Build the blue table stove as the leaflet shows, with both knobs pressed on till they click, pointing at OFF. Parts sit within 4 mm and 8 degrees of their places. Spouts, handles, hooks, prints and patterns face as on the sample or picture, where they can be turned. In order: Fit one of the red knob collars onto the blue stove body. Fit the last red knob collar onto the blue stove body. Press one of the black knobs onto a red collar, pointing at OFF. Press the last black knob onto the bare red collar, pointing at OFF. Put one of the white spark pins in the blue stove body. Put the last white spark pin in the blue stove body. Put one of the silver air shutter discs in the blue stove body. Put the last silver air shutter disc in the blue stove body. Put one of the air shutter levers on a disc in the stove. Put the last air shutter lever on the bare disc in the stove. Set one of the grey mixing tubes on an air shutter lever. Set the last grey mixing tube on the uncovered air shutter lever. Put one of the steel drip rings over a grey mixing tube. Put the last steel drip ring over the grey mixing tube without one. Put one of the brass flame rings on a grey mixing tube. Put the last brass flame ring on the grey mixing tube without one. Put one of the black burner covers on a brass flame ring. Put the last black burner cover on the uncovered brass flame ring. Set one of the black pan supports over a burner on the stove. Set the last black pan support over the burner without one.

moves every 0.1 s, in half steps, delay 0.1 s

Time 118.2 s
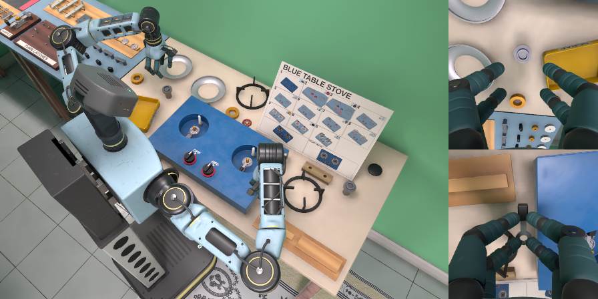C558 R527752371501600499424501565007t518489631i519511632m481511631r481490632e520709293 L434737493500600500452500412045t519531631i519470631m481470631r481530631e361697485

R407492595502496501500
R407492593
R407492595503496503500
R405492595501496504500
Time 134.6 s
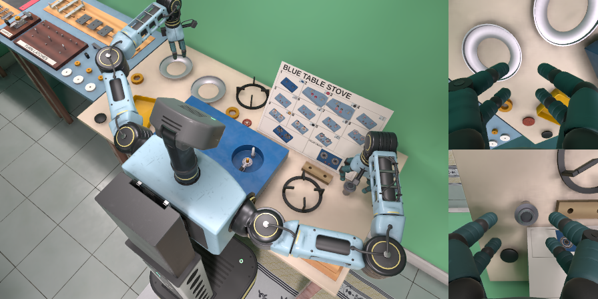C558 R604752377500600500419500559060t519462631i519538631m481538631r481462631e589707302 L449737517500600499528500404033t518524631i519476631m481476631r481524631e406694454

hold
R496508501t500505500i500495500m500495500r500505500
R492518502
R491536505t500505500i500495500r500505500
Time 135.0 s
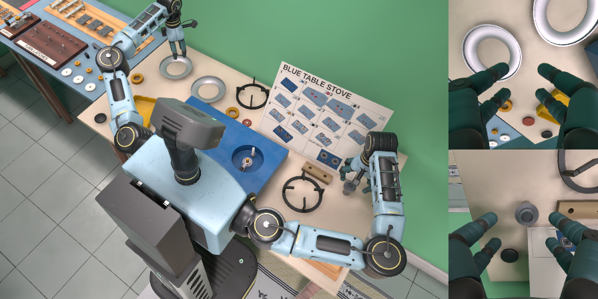C558 R604752377500600500419500559056t519464631i519536631m481536631r481464631e589707302 L449737517500600499528500404033t518524631i519476631m481476631r481524631e406694454

R491550505t500505500i500495500m500495500r500505500
R494558502t500505500i500495500m500495500r500505500
R496558499500500500500t500505500i500495500m500495500r500505500
R499546498t500505500i500495500m500495500r500505500
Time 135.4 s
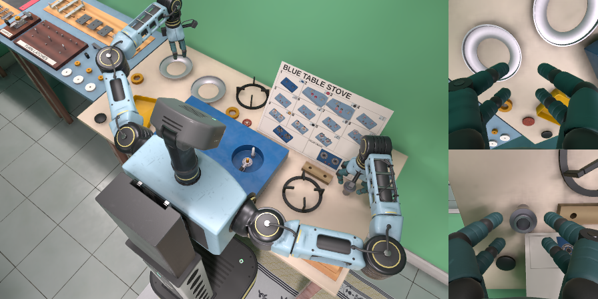C558 R602761378500600500419500559045t519470631i519531631m481531631r481469631e589709302 L449737517500600499528500404033t518524631i519476631m481476631r481524631e406694454

R499530498t500506500i500495500m500494500r500505500
R499514498t500506500i500495500m500494500r500505500
Rt500506500i500495500m500494500r500505500
Rt500506500i500495500m500494500r500505500
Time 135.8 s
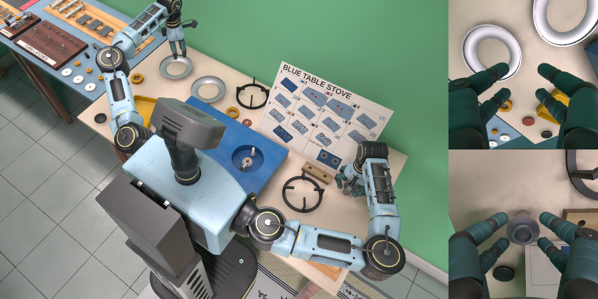C558 R603765378500600500419500559033t519477631i519525631m481525631r481475631e589710302 L449737517500600499528500404033t518524631i519476631m481476631r481524631e406694454

Rt500506500i500495500m500494500r500505500
Rt500506500i500495500m500494500r500505500
Rt500501500i500495500m500499500r500505500
Ri500499500r500503500
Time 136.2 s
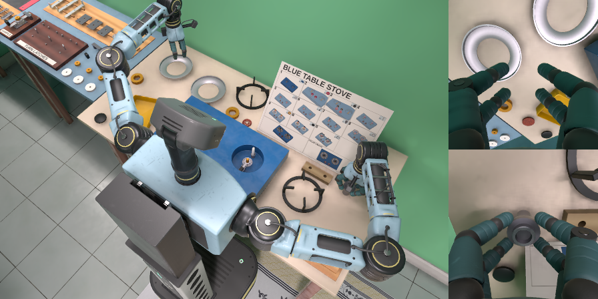C558 R602765378500600500419500559023t519482632i519521631m481521632r481480631e589710302 L449737517500600499528500404033t518524631i519476631m481476631r481524631e406694454

Rt500505498i500495498m500492497r500505498
Rt500509497i500491497m500487496r500509497
Rt500511496i500487495m500483494r500513495
hold
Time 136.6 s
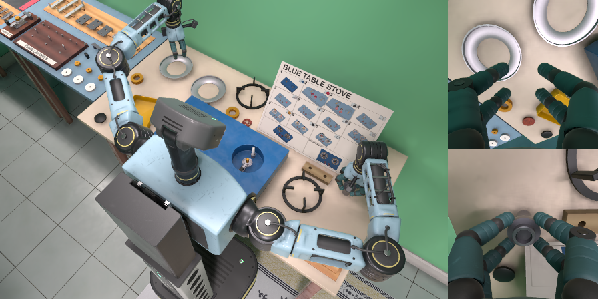C558 R602766378500600500419500559021t519482631i519520631m481520631r481481631e589710302 L449737517500600499528500404033t518524631i519476631m481476631r481524631e406694454

Rm500485495
Ri500488496
hold
hold
R498500499
R496498499
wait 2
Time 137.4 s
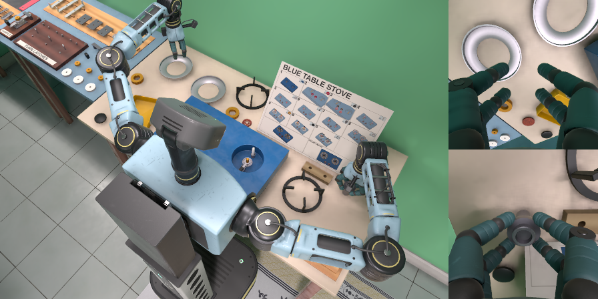C558 R602765378500600500419500559020t519483631i519519631m481519631r481482631e589710302 L449737517500600499528500404033t518524631i519476631m481476631r481524631e406694454

hold
R492478502
R481454506
R452436514
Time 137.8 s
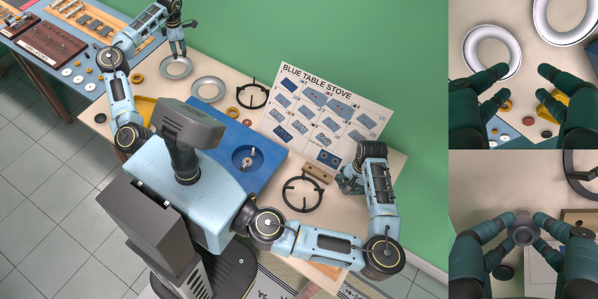C558 R601762378500600500419500559020t519483631i519519631m481519631r481482631e589709302 L449737517500600499528500404033t518524631i519476631m481476631r481524631e406694454

R423432523
R400440530
R389450533e508476541
R383462535e508472554
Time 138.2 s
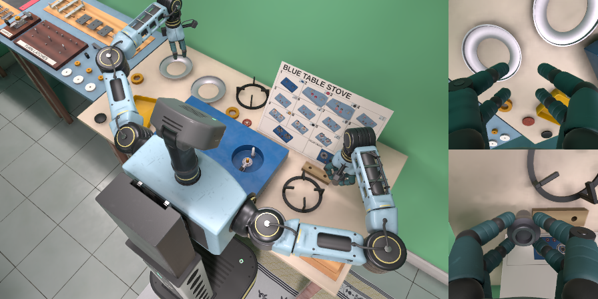C558 R586751383501600500419500559020t519483631i519519631m481519631r481482631e590706307 L449737517500600499528500404033t518524631i519476631m481476631r481524631e406694454

R381468536
R379472536
R377474537
R377478537
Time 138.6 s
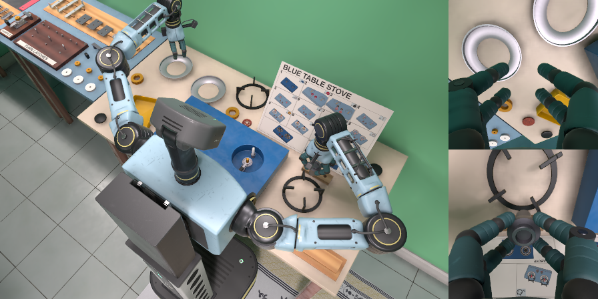C558 R565746389501600500419501559020t519483631i519519631m481519631r481482631e591702319 L449737517500600500528500404033t518524631i519476631m481476631r481524631e406694454

R377480537
R377482537e484468599
R376482539e477468603
R375486537e467468606
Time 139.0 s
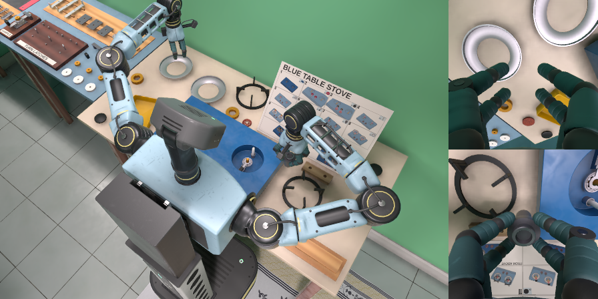C558 R544742396501600500419501559020t519483631i519519631m481519631r481482631e589697335 L449737517500600500528500404033t518524631i519476631m481476631r481524631e406694454

R375494537e459472606
R377504537e450476605
R385518535e448486597
R409534525e458500575
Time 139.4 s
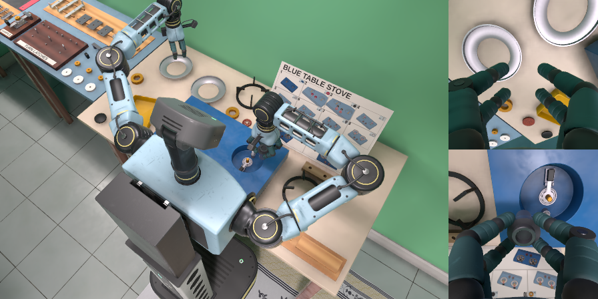C558 R524742403501600499419501559020t519483631i519519631m481519631r481482631e581692354 L449737517500600500528500404033t518524631i519476631m481476631r481524631e406694454

R440544516e471510550
R469534507
R488520502
hold
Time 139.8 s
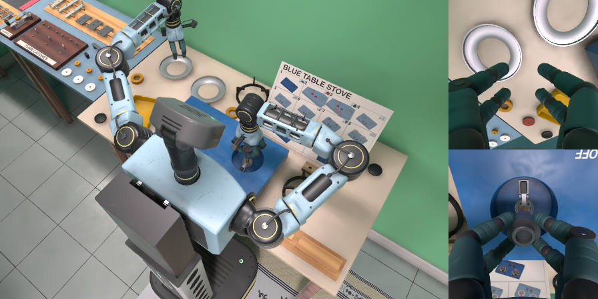C558 R516747405500600499419501559020t519483631i519519631m481519631r481482631e577694360 L449737517500600499528500404033t518524631i519476631m481476631r481524631e406694454

hold
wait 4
R503502497
hold
hold
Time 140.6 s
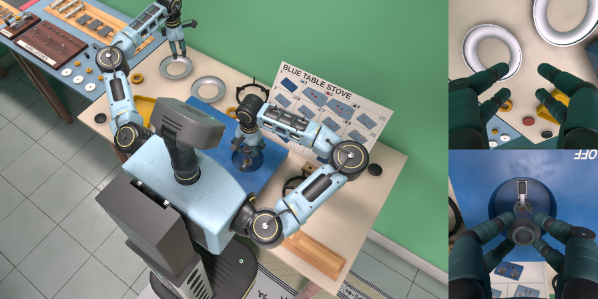C558 R516748405500600500419500559020t519483631i519519631m481519631r481482631e577694360 L449737517500600499528500404033t518524631i519476631m481476631r481524631e406694454

hold
hold
R499508496
R498514494
R498520494
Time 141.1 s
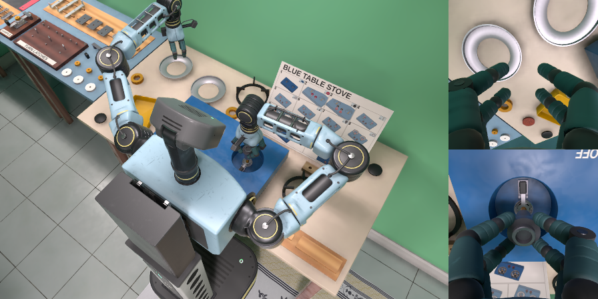C558 R516749405500600500419500559020t519483631i519519631m481519631r481482631e578695360 L449737517500600499528500404033t518524631i519476631m481476631r481524631e406694454

R499522496
R499522498
R499522498
R501522496
